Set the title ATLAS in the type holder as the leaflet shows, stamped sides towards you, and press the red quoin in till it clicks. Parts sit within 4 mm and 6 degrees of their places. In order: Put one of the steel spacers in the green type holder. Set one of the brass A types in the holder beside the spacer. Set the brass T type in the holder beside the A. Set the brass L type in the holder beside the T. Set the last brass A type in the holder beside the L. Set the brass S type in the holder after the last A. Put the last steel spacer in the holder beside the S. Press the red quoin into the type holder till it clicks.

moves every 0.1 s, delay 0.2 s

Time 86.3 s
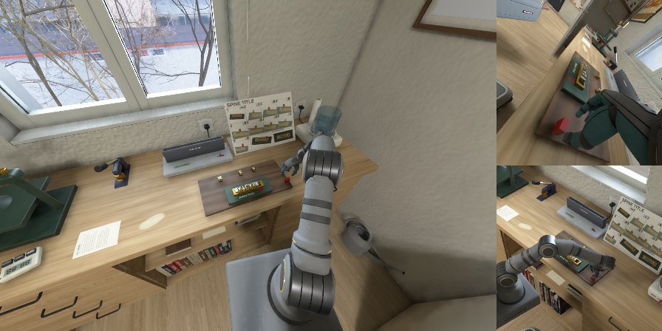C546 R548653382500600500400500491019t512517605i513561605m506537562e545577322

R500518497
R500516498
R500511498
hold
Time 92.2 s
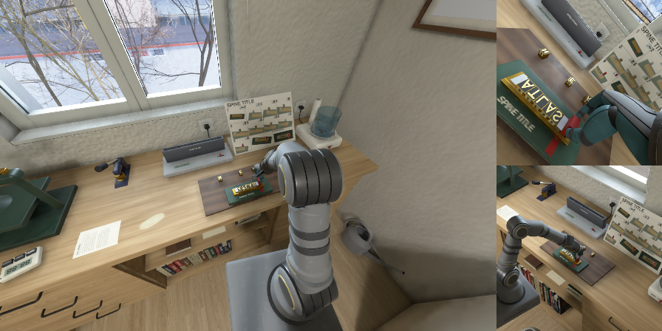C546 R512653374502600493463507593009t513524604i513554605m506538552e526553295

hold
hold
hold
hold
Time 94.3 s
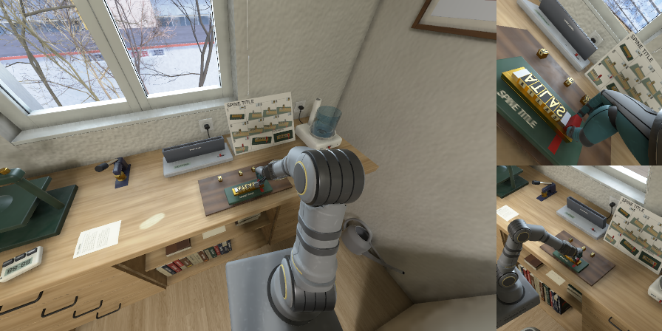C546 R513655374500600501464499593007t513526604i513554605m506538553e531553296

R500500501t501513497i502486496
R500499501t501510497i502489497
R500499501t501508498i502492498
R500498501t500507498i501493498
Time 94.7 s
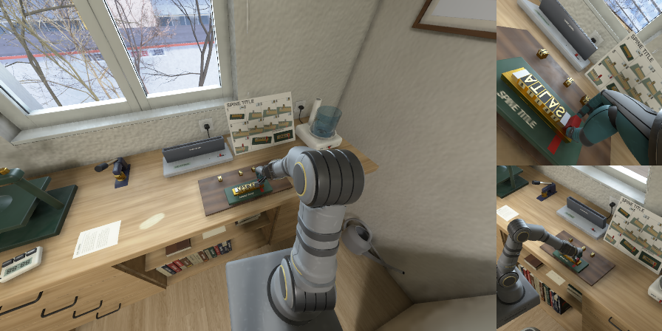C546 R513655373500600500463500593008t513525604i513554605m506538552e531552295

R500497501t501505499i501495499m500500501
R500497501t500505499i500496499m500499502
Rt500504499m500499503
Ri500497499m500499503
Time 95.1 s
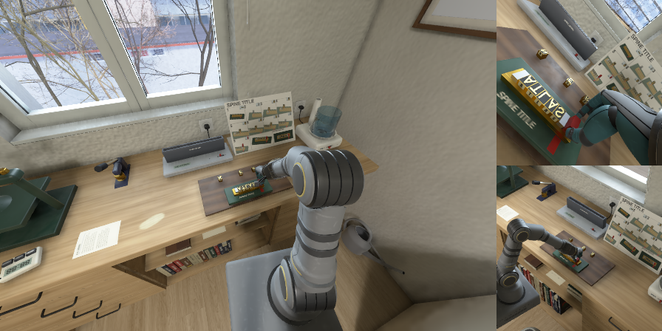C546 R513654373500600500464500593010t513524604i513554605m506538553e530552294

R500498500t500504499m500500503
hold
Ri500498500
Rm500500502
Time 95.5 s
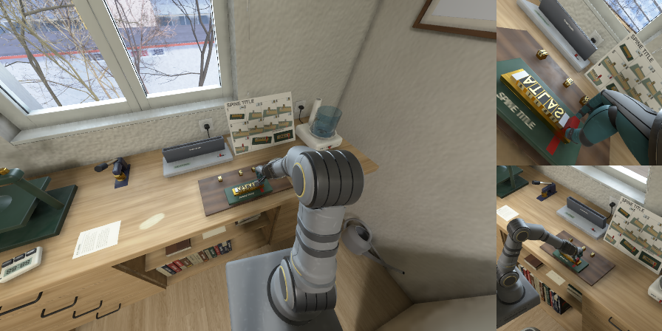C546 R513654373500600500463500593010t513523604i513555605m506537556e530552294

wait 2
R501499501t500503500
R501498501t500501500i500499500
Rt500499500i500501500m500500499
R500496500t500499500i500502500
R500491500500501500500t500498500i500503500
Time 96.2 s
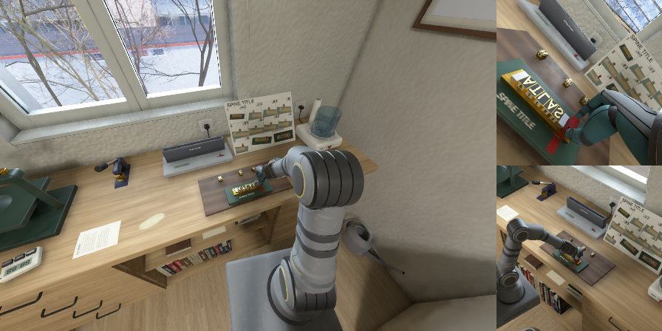C546 R513653373500600500463500593010t513523605i512555606m506537558e530552294

R501483500t500498500i500503500
R506470501t500494500i500506500m500500501
R513460500500500500500t500492500i500508500m500500502
R518459500m499500504
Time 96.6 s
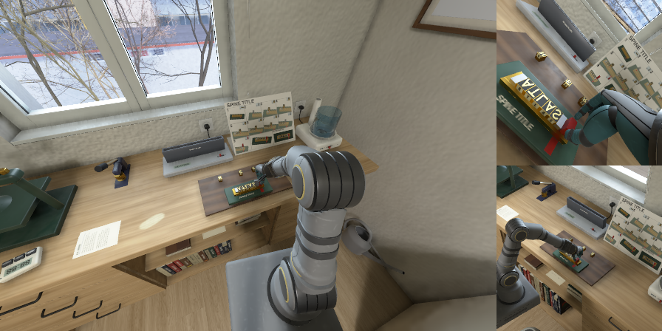C546 R513649373500600500464500593015t513520605i512559606m506537557e529551290

R520466499
R517476500m500500503
R512485500m500500502
hold
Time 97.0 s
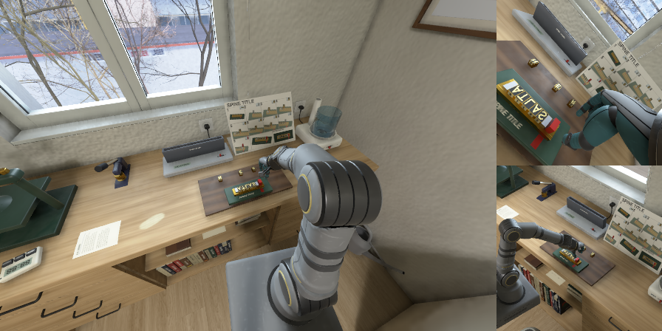C546 R518638373500600500464500593025t512514605i512566606m505537561e531549283

R503496500
hold
hold
hold
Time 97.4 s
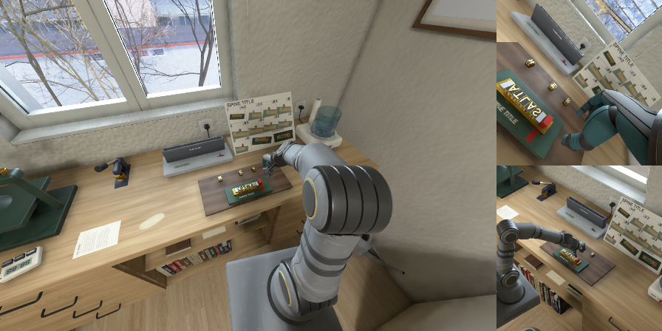C546 R520635373500600500464500593025t512513605i512566606m505537562e531549282

hold
hold
hold
hold
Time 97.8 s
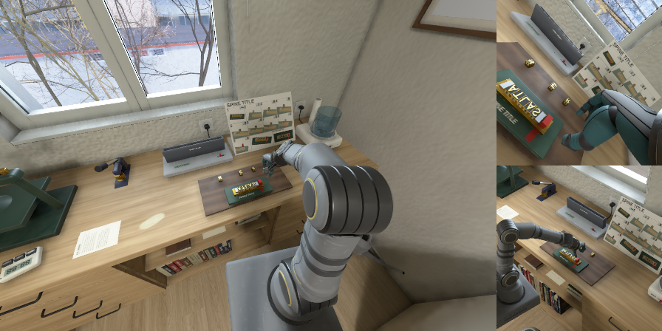C546 R520635373500600500464500593025t512513605i512566606m505537562e531549282

hold
hold
hold
hold
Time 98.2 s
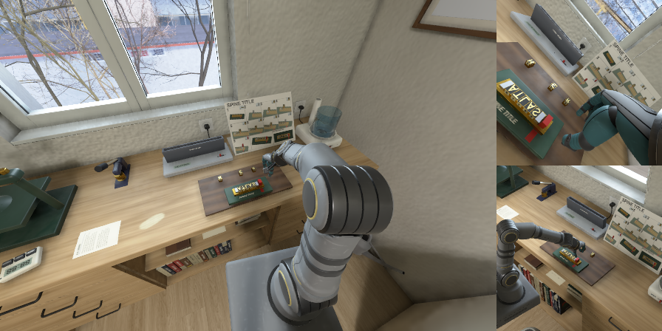C546 R520635373500600500464500593025t512513605i512566606m505537562e531549282

done
